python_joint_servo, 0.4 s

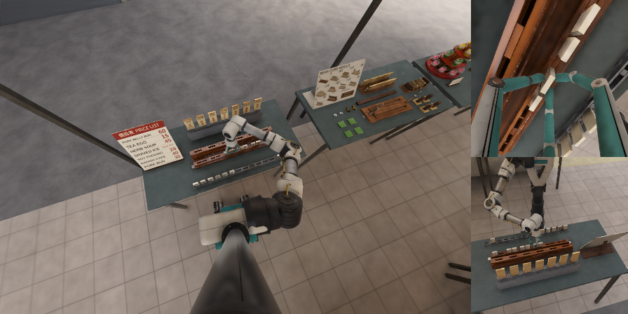R joints 53 32 -63 92 -121 95 43, 496 -80 75, 0 0 -100, -99 -14 0, 20, tips 0 -16 201, 14 8 200, -14 8 200. Torso joints 479. Base. Camera 33 -18 1158, 35 -7 -93, -20 -98 0
arm.servo_j([0.924, 0.551, -1.108, 1.605, -2.114, 1.660, 0.755])
arm.gripper.move(0.020)
arm.move_thumb(0.000, -0.016, 0.201)
arm.move_index(0.014, 0.008, 0.200)
arm.move_middle(-0.014, 0.008, 0.200)
torso.move(0.479)
base.move(0.000, 0.000, 0.000)

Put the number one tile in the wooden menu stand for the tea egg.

arm.servo_j([0.951, 0.570, -1.091, 1.706, -2.075, 1.733, 0.823])
arm.gripper.move(0.040)
arm.move_thumb(0.000, -0.027, 0.200)
arm.move_index(0.023, 0.013, 0.199)
arm.move_middle(-0.023, 0.013, 0.200)
